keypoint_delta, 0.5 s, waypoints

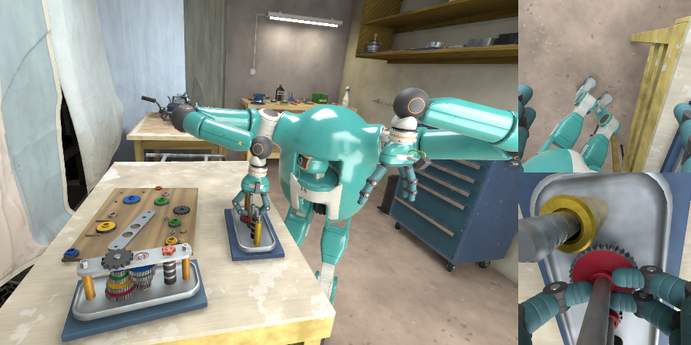R 2 460 789, -9 99 -8, 98 10 16, 12, tips 0 -17 130, 12 14 131, -12 9 131. L 351 285 631, 0 100 0, -95 0 -31, 126, tips 0 75 145, 12 -74 147, -12 -74 147. Base. Camera 503, 3 36 93, 100 -7 0

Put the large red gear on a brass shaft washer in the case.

R500491500493499499507501502t500496500i500504500m500504500 L499500500501500500500501500 B500500500
